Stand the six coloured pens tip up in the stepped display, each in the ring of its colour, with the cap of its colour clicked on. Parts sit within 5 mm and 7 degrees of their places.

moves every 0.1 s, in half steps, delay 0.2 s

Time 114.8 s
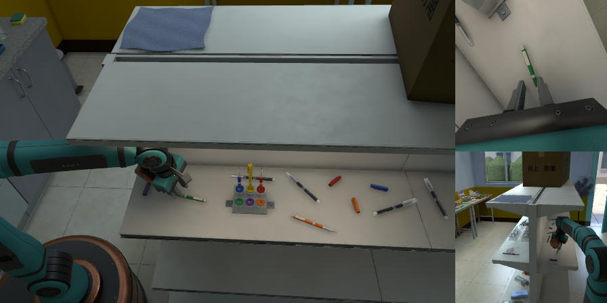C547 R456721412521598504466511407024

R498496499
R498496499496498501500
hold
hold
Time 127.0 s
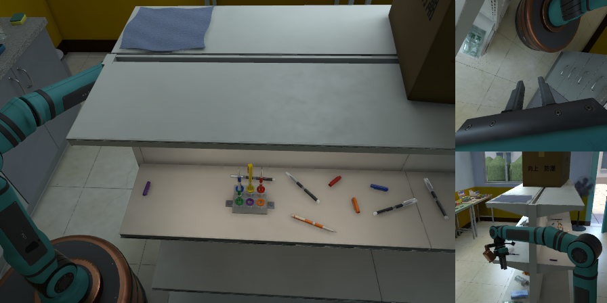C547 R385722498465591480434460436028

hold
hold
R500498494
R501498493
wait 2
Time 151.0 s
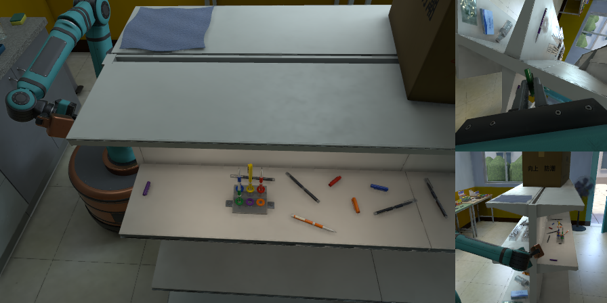C547 R383698457588547503539423550012

B510427553
B510430550
B509433548
B508438545
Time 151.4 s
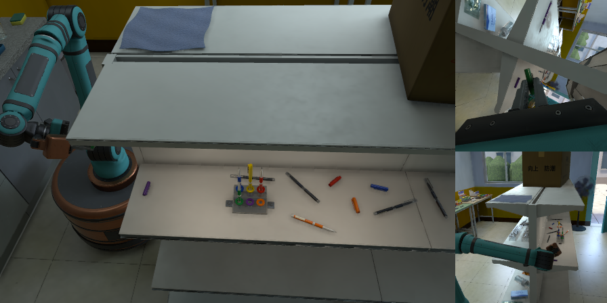C547 R386698438587547516531423555012

B506443541
B506450536
B505456531
B504463526
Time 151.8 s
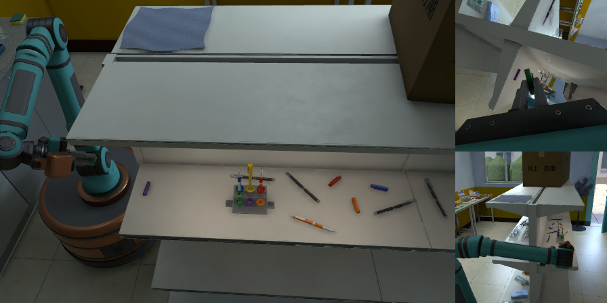C547 R390698424584547526524423558012

B503470521
B502478516
B501487510
hold
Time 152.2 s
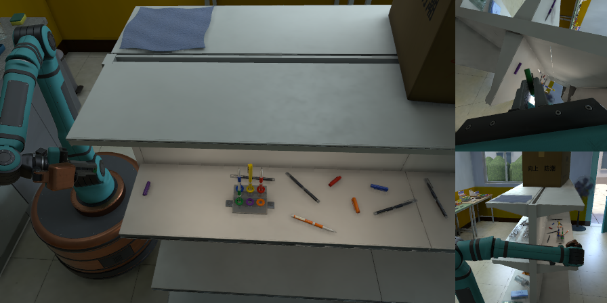C547 R393698417583547532521423560012

hold
hold
hold
R500498500
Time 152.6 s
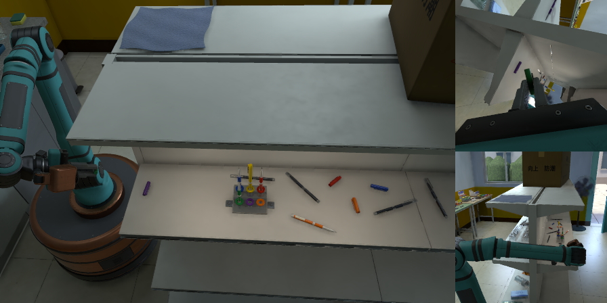C547 R394698416582547532520423560012

R510494499497496497500
R528492497494494494500
R559486489487486487500
R591478483482480481500
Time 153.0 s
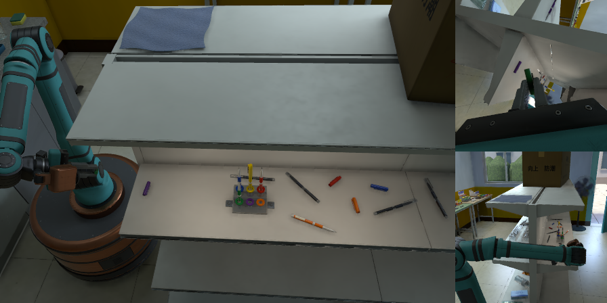C547 R395698416582546533519423561012

R622472476477474475500
R645468472473472469500
R660466471472474465500
R667466471471476465500
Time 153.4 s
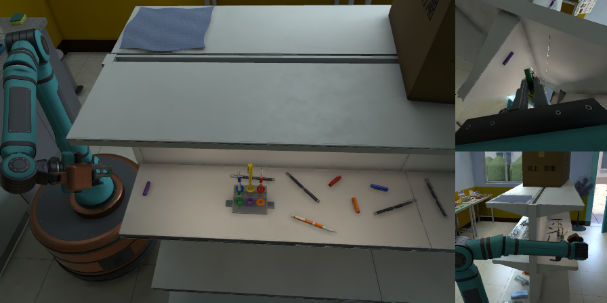C547 R412695412583541538502430571012

R670466473470480464500
R671466473470482464500
R671466475470486464500
R670466475470488462500
